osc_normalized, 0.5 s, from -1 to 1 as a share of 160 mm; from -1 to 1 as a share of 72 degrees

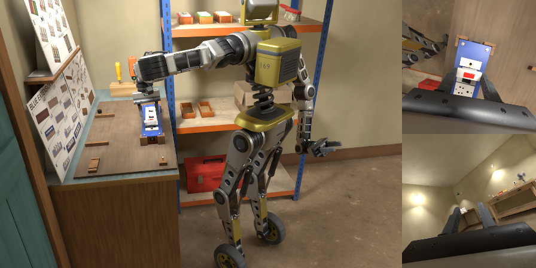R -292 -202 781, -84 22 49, 12 97 -22, 40. L 274 406 938, -19 3 -98, 57 82 -8, 54. Base. Camera -746 1095 1504, 63 -62 -47, -70 -72 -1

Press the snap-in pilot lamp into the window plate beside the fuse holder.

[0.000, 0.000, 0.000, 0.000, 0.000, 0.000, 0.27, 0.014, -0.012, -0.052, 0.000, 0.005, -0.002, 0.21, 0.000, 0.000, 0.000]
